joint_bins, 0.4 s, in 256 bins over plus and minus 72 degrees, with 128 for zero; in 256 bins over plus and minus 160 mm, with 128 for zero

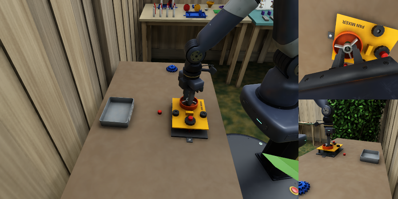R joints 9 34 107 0 39 -26, 424 -59 77, 0 0 -100, -28 96 0, 24. Torso joints 449. Base. Camera 671 557 617, -10 -76 -64, -99 14 -2

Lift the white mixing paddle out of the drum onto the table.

134 117 130 128 137 122 0 128 128 128 128
